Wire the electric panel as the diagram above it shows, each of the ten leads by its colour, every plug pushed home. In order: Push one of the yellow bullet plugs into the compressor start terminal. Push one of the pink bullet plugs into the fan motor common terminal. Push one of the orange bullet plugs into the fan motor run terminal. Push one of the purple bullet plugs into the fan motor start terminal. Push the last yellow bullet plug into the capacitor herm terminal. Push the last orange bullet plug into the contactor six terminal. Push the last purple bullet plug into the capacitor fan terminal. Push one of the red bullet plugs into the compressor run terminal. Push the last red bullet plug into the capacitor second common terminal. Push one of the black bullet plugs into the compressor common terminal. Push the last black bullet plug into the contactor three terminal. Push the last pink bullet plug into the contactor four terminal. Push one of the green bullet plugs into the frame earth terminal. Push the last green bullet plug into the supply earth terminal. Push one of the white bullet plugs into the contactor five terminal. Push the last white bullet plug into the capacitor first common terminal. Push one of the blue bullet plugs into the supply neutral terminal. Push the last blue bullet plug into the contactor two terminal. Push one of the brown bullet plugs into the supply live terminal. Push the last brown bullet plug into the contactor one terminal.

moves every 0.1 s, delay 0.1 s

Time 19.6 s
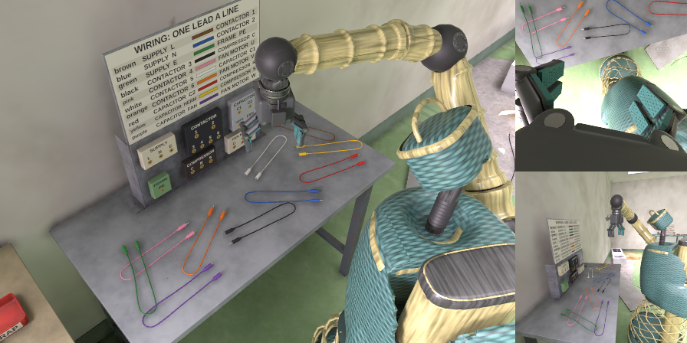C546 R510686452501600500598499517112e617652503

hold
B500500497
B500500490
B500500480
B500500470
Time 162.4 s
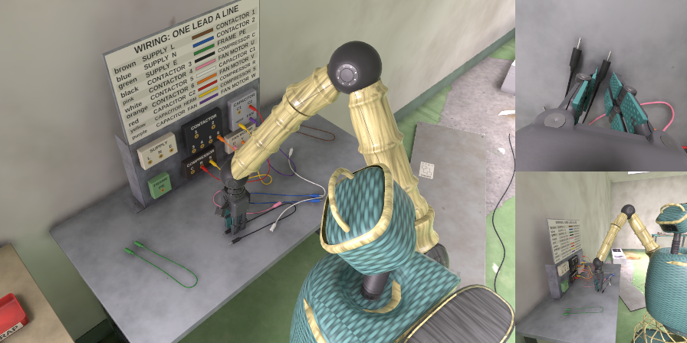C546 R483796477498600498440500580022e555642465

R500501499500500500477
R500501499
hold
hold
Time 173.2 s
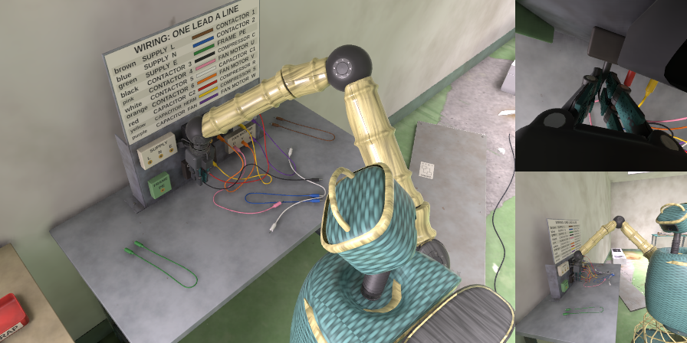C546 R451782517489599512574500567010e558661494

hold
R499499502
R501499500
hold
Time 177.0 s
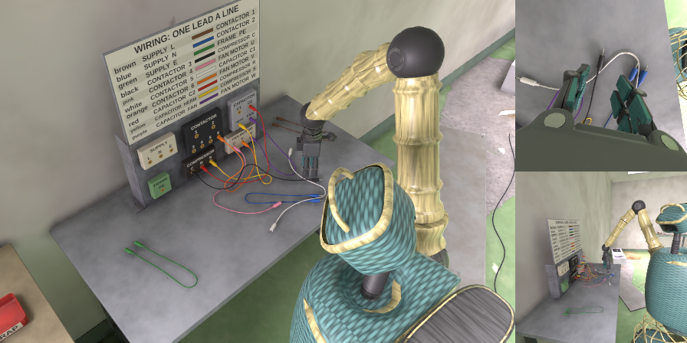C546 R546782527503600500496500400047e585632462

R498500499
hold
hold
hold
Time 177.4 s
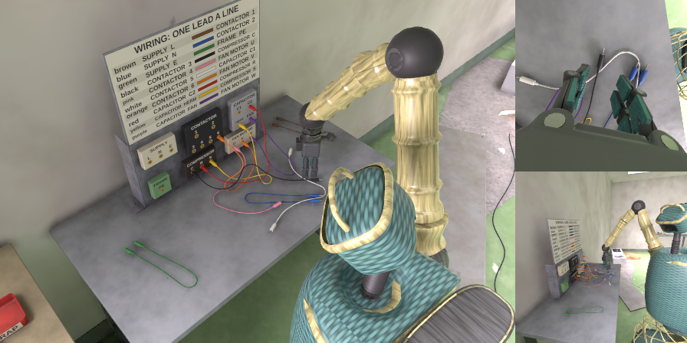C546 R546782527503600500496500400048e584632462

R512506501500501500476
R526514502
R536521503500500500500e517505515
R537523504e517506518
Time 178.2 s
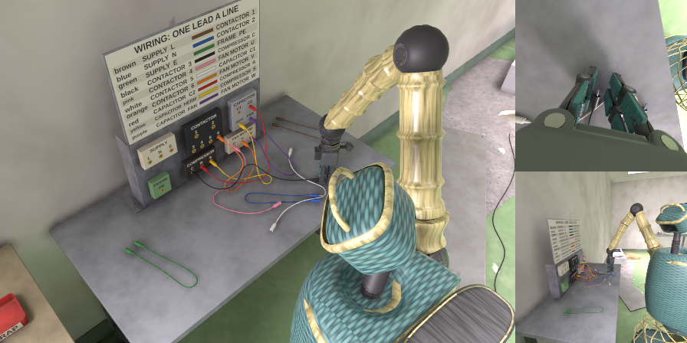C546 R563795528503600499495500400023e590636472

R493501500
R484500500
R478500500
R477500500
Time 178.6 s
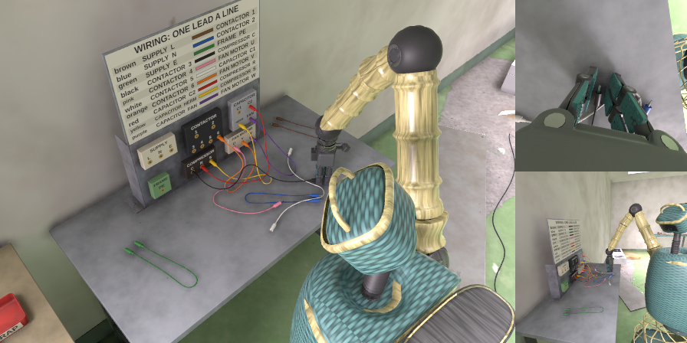C546 R557795529503600500495500400023e586637472

R478500500
R478501500
R482501501e492503503
R486501500
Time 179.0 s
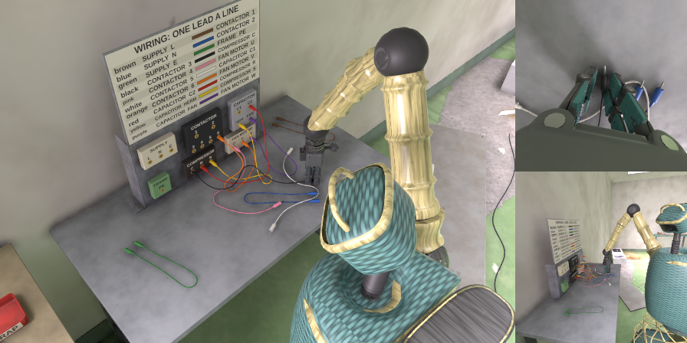C546 R548796529504600500495500400023e580638472

R493502500
hold
hold
hold
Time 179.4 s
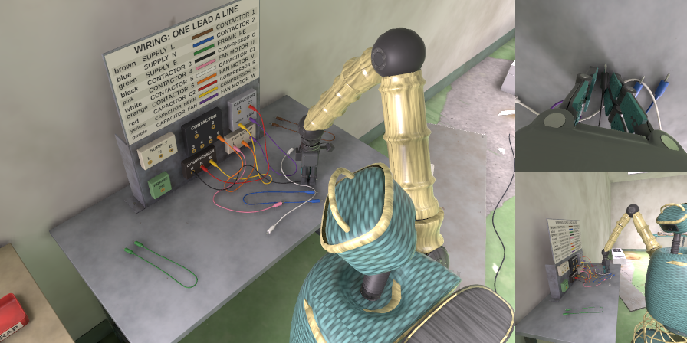C546 R546796529503600499495499400024e579638473

hold
R496501498501496500500
R493500496501492500500
R492500495500490500500
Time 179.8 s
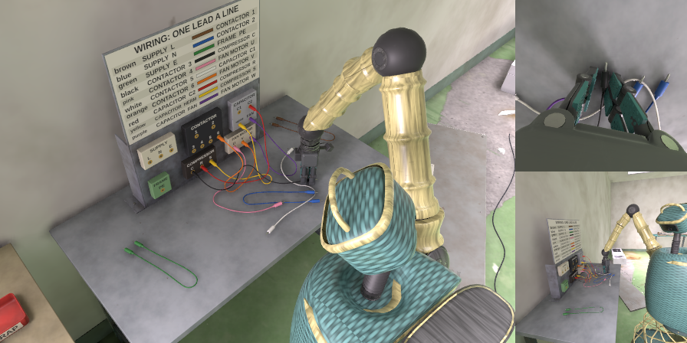C546 R545796528503600500501500400023e579638472

R493500495500490500500
R493499496500491500500
R493499495500492500500
R495500497500495500500
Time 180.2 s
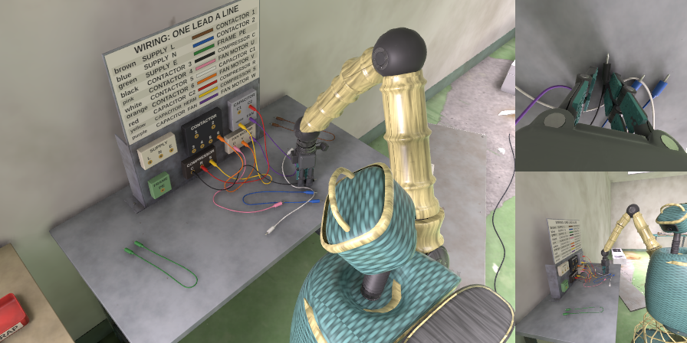C546 R542795526503600500515500401023e580638472

R499501499
R500501500
hold
hold
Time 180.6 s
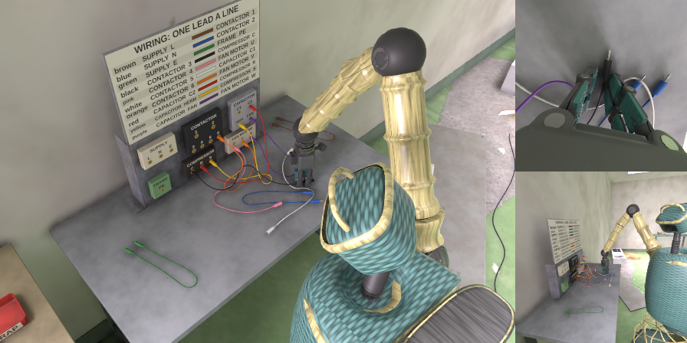C546 R541796526503600500516499401023e580638473

hold
R499500500501499500500
hold
hold
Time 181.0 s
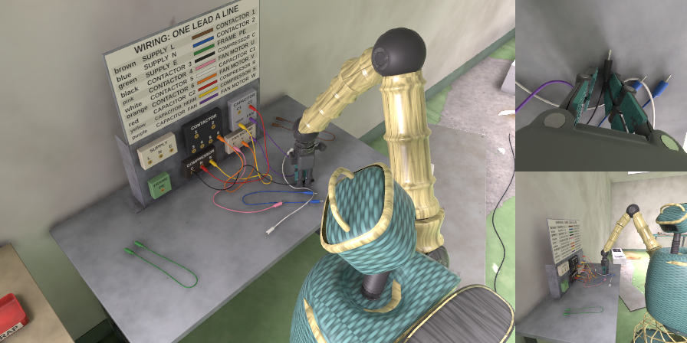C546 R541796526503600501517500402023e579638472

hold
hold
hold
hold
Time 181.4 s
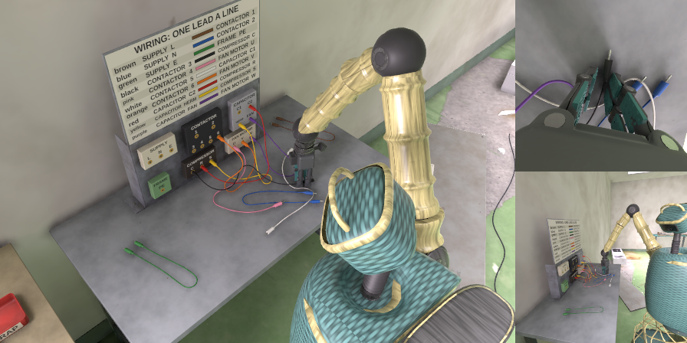C546 R541796526503600501517500402024e579638472

hold
hold
hold
hold
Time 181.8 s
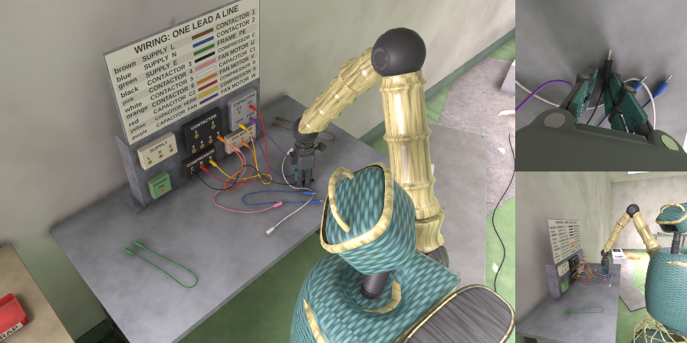C546 R541796526503600501517500402023e579638472

hold
hold
hold
hold
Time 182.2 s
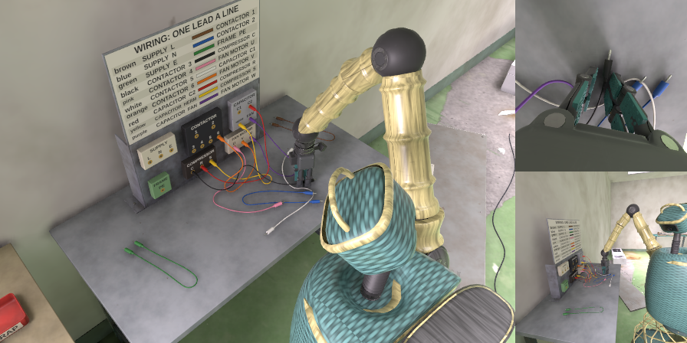C546 R541796526503600501517500402024e579638472

R500501499500500500476
hold
R500500500
hold
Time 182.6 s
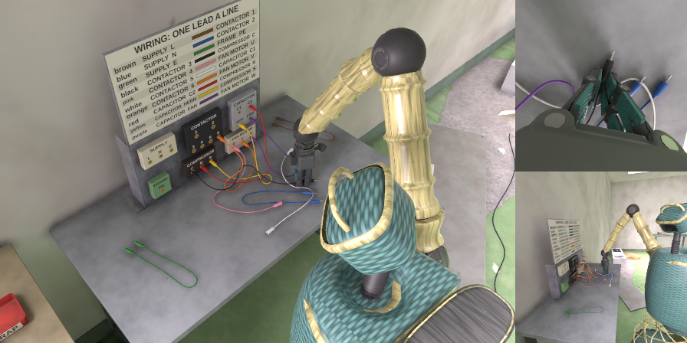C546 R541796526503600501517500402011e579638473

hold
hold
R500495500
R500483500e510493491
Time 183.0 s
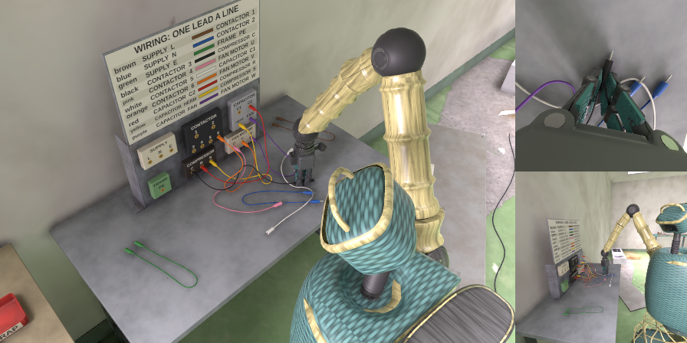C546 R541795526503600501517500402010e580638472

R492472497500494500500e515490486
R477467491500480500500e516490486
R462468486500468500500e514494491
R454473484500460500500e513499501
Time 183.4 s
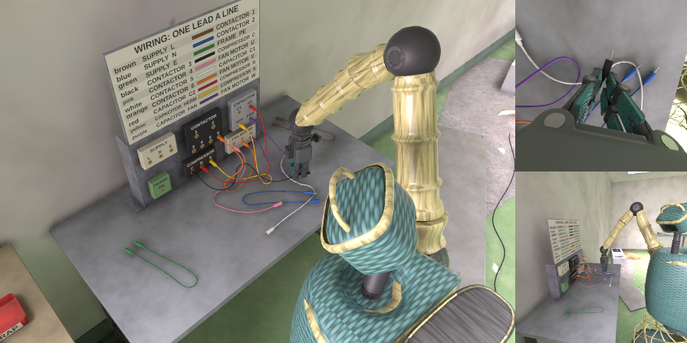C546 R532782523503600502543500410010e586634466

R452477483500457500500e512503509
R450478483499456500500e510506515
R449478483499455501500e508509518
R449478482499455501500e505511521
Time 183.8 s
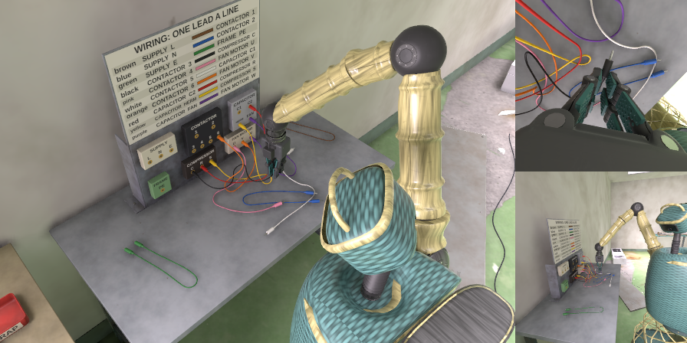C546 R511772516502600503589499455010e589636471

R450478482500456501500e502513523
R449478482500456501500e497515524
R448478482499456501500e492517525
R449478483499456501500e488518525
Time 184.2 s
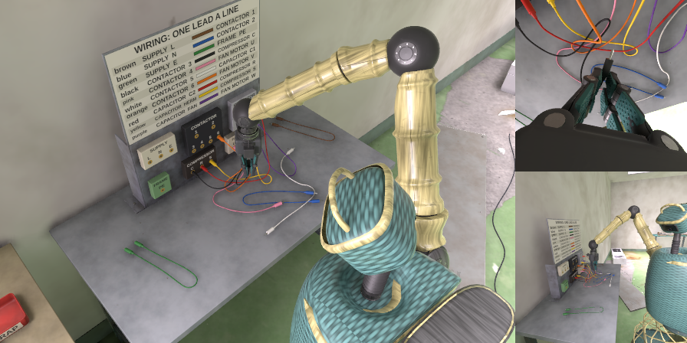C546 R488762508500600503598499520010e587641480

R451481488500459501500e483519524
R453489498500467501500e476521523
R459498508499478501500e474521520
R469505515499490500500e477518515
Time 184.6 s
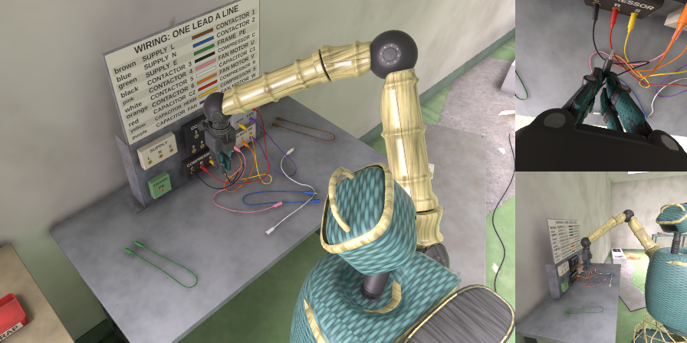C546 R468757507498600502576500565010e578650490

R482506514e485512509
R493503507501500501500
hold
hold
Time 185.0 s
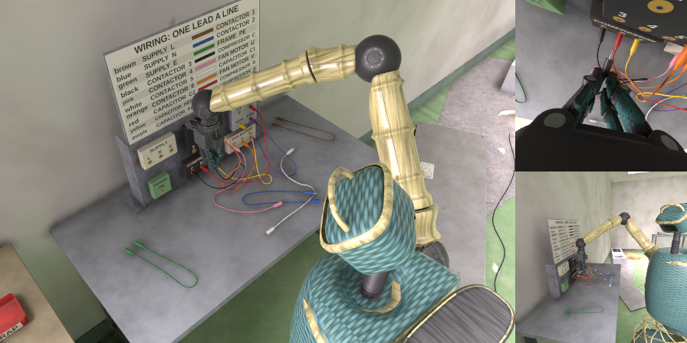C546 R464758511498600502574500567010e574653492

hold
hold
R501501500
R502500501
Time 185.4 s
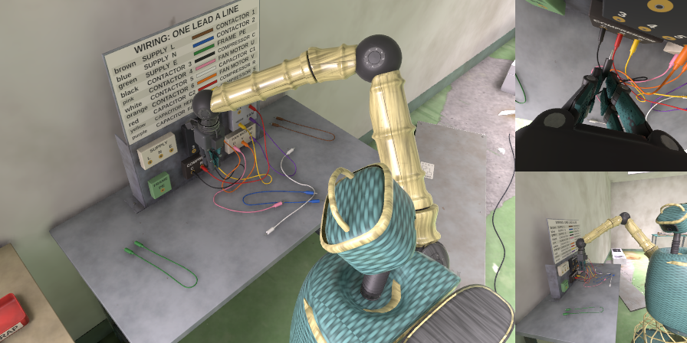C546 R464759511498600503574500567010e574653492

R501500501
hold
hold
R492501504501500501500
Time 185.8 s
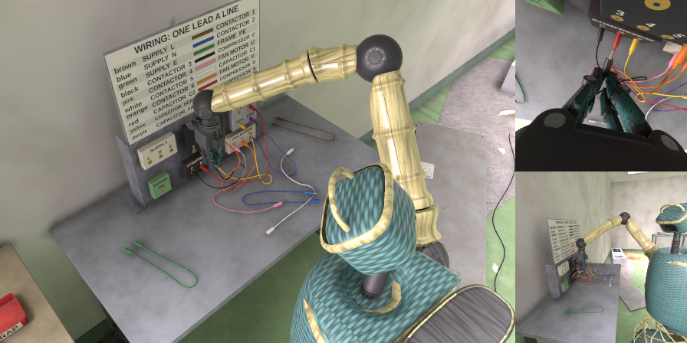C546 R464759511498600502575500567010e574653492

R486502508
R486502509501499501500
R491501507
R494499506
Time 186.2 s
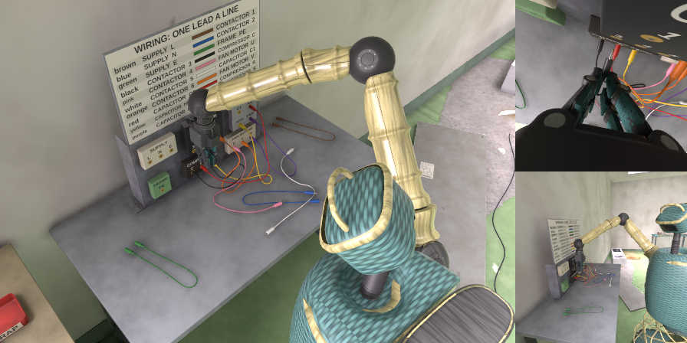C546 R459760515497600504574500567010e570655493

R494499505
R493501506
R494500506
R496499504
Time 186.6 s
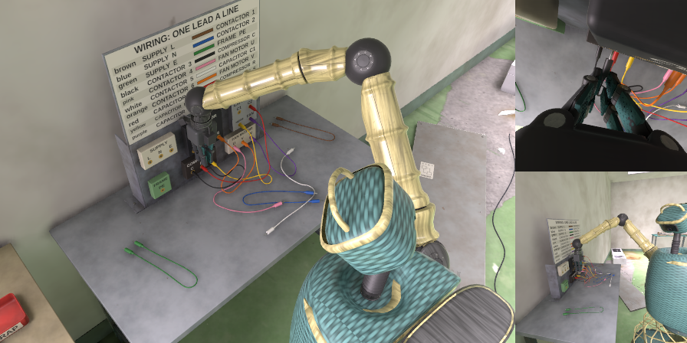C546 R456760517497600503574500567010e568656493

hold
R499499501
hold
R500499500501500501500
R499499500503500503500
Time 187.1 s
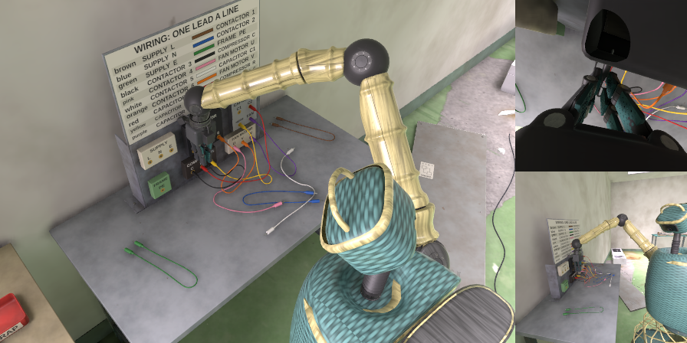C546 R456760518497600504574500567010e568656493

R498500501506500505500e507493495
R497499502507500506500
R496498504506500506500
R493498506
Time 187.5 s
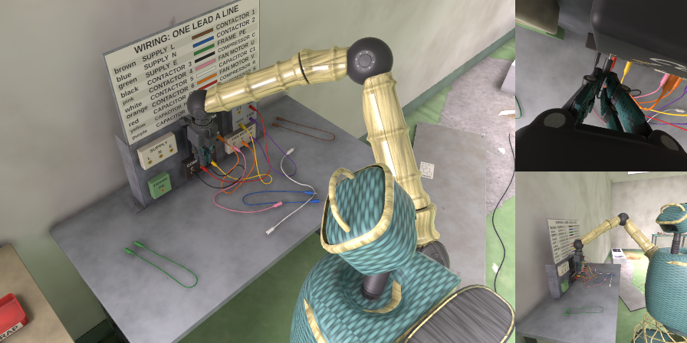C546 R456760518490599511574500567010e569654491

R492498508
R493499507
hold
hold
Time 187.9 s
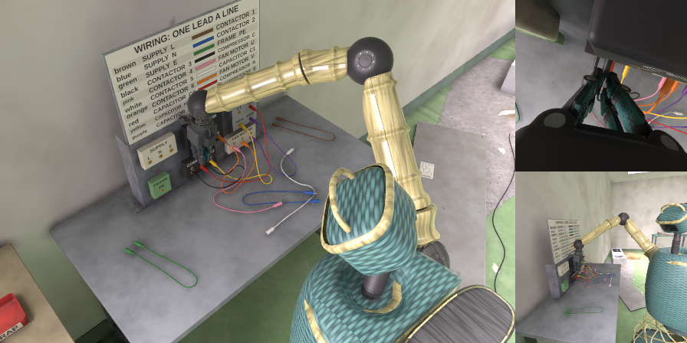C546 R455760519490599512574500567010e569654491

R498499502
R500499499
R500499498
R500499498501500501500
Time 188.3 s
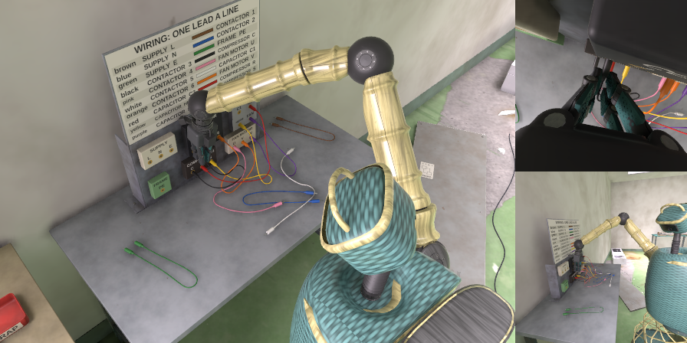C546 R455760519489599513574500567010e569653491

R501499499
hold
R501499499500500500510
hold
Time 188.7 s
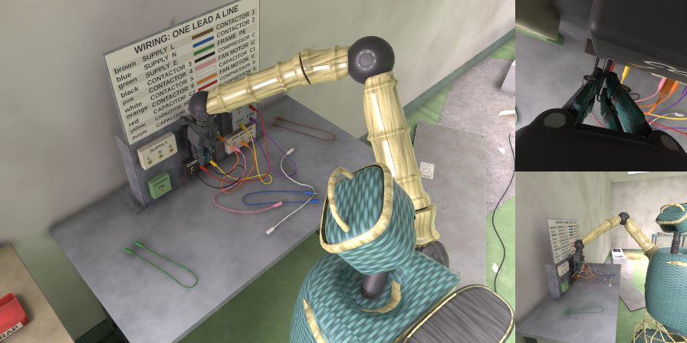C546 R455760519488598513574500567012e569653490

hold
hold
R500498500
R503489497
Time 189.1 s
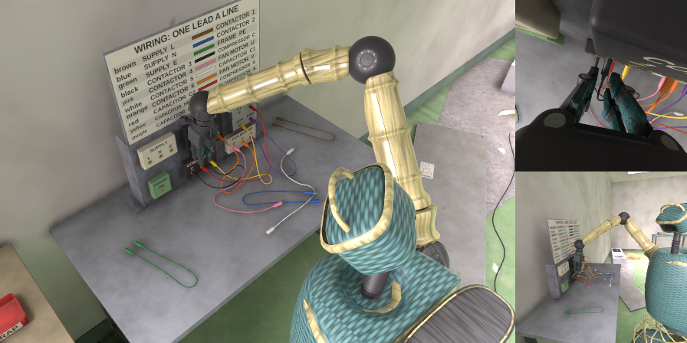C546 R455760519488598513574500567020e570653490

R508479490
R521479477500501500500e524483488
R533487466500504500527e531479482
R543501466499516499500e525475472
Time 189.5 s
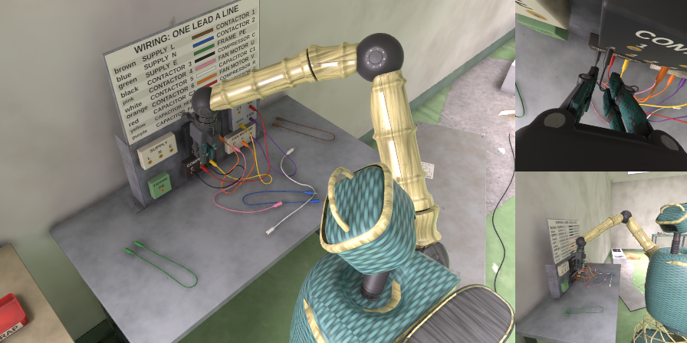C546 R464753510488598514576500565027e579646485

R547512472498530498500e515473464
R545521482497539498500
R543527490496544498500
R541529493495546498500e490486470
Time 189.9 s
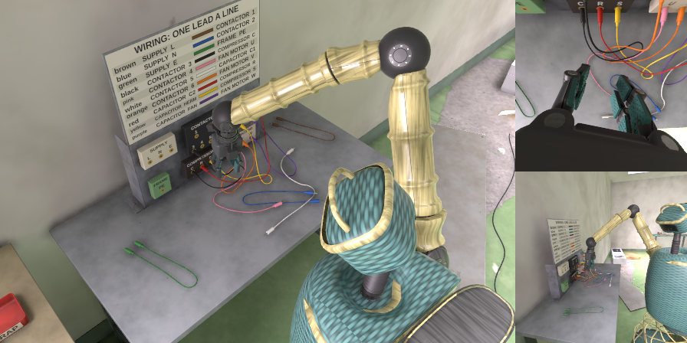C546 R481759502495599514597501526047e581636469

R540528493495546499500e490489474
R540528493496546500500e490491475
R540528492496546500500e489492477
R539527492496545501500e489494480
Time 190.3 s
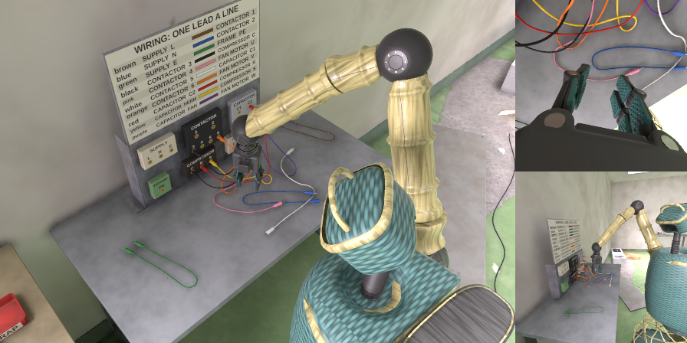C546 R499771499503600508590501457047e577631458

R536525493497542501500e490495483
R529520494498533501500e492497487
R520514496499523501500e494499492
R510507498500512500500
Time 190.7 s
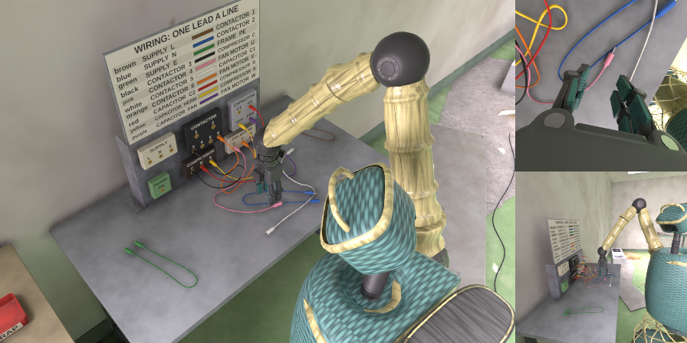C546 R512781496503600502554500416047e574630453

R503502499500504500500
hold
R500500500
R500502501500500500472
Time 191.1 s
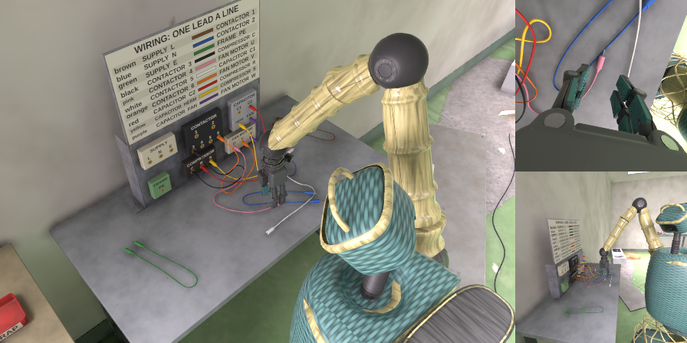C546 R514782495503600502548500412047e573630452

R501512503500502500500
R501523506500504500500
R501526506500504499500
R501522503500503500500
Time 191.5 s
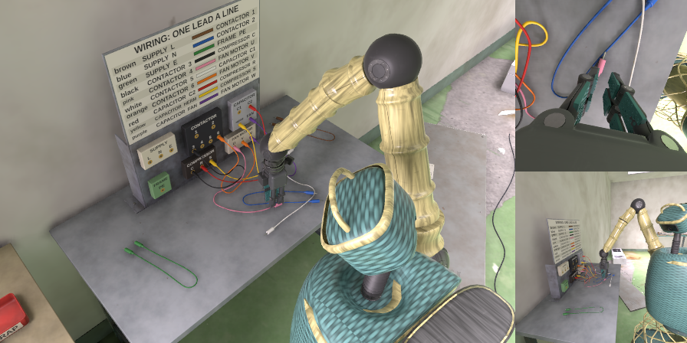C546 R514789497503600501544500410019e567633456

R503514495
R505507490e498500500
R501503489e498499497
R497503490e495500496
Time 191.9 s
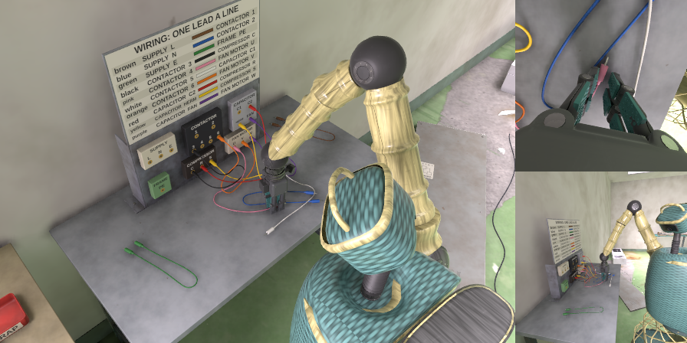C546 R516795495503600501543500410019e564634457

R497504494e495502498
R499504498e497502501
Re498502502
hold
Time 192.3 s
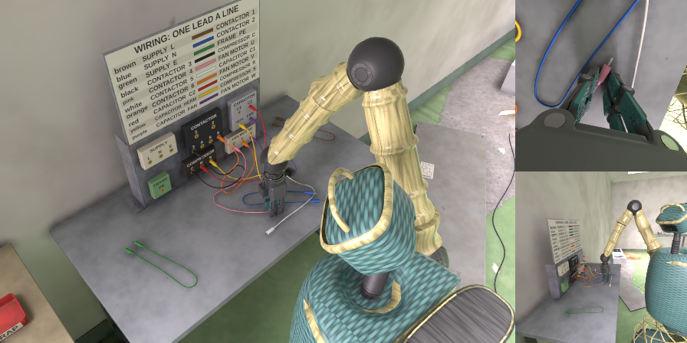C546 R515796493502600502542500409019e563634456

hold
R496500499500507499500
R493499499500513499500
R494500499500509499500
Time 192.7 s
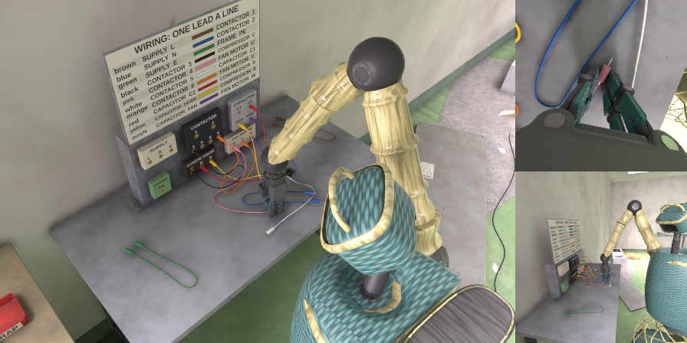C546 R514795493503600501536500407019e560634454

R498501500
hold
R501501500
hold
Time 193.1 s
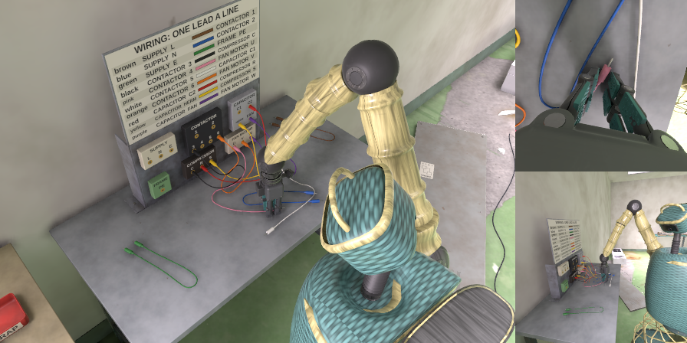C546 R513795493503600501531500405019e560635454

hold
R499500502500511500504
R498499503500520499500e491501493
R496499502500515499500
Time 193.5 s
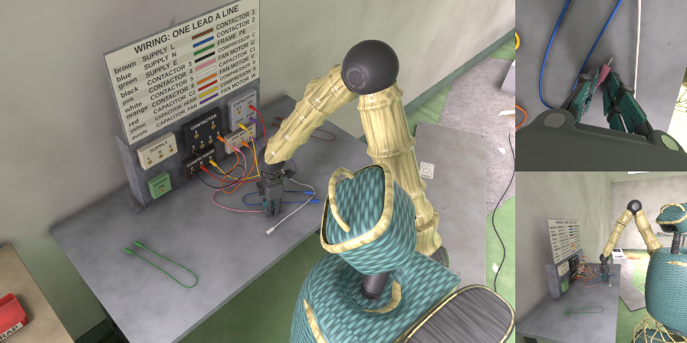C546 R513795493503600501517500401023e558635452

R495500500
R497501500
R499502500500500500500
R499501499
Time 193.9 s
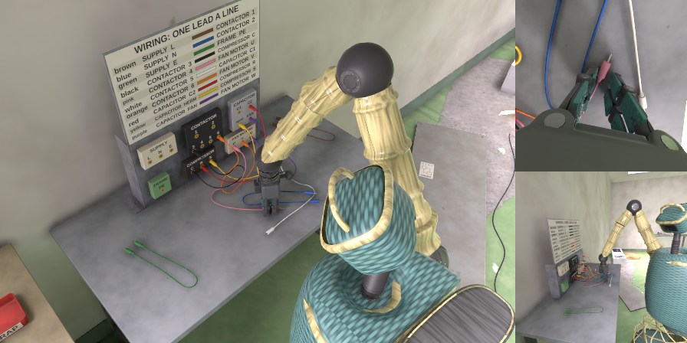C546 R511796494504600500512500401023e556635452

hold
hold
R500500500
R500500500500500500476
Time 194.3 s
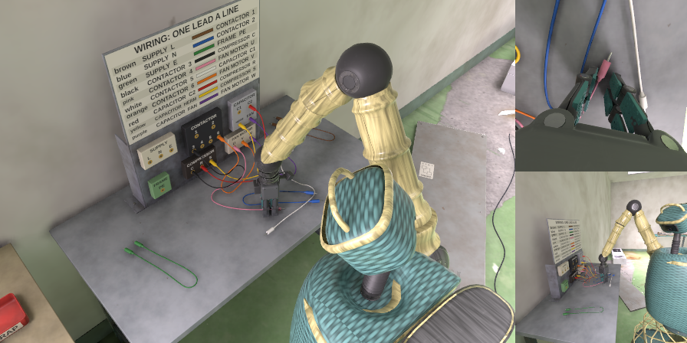C546 R511796493504600500512500401023e556635452

R500500500
hold
hold
R500498500
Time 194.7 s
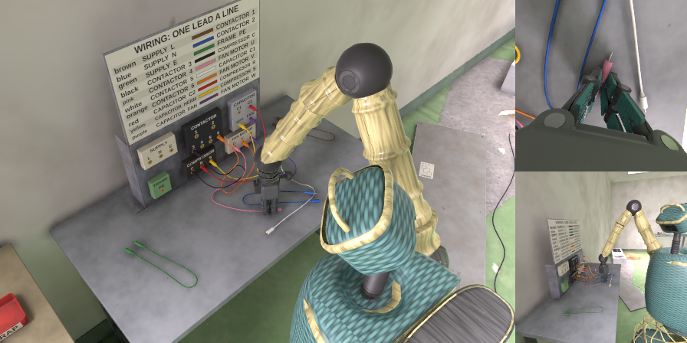C546 R511796493504600500512500401011e556635452

R500488500
R499476500500497500500
R492468503500484500500
R484467507500470500500
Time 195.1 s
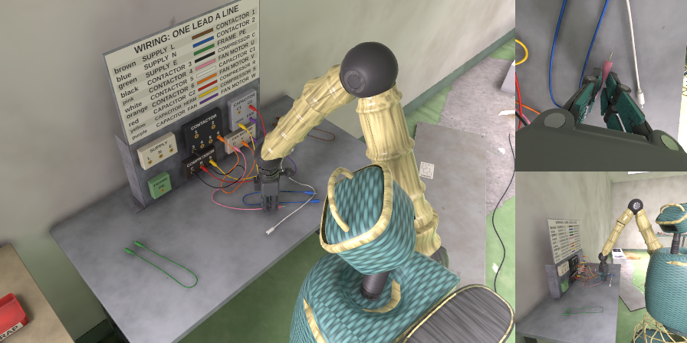C546 R511789493503600501517500401010e562632449

R478471511500461500500e529498520
R476476511500457500500e528503530
R477479511500456500500
R477479511500456501500
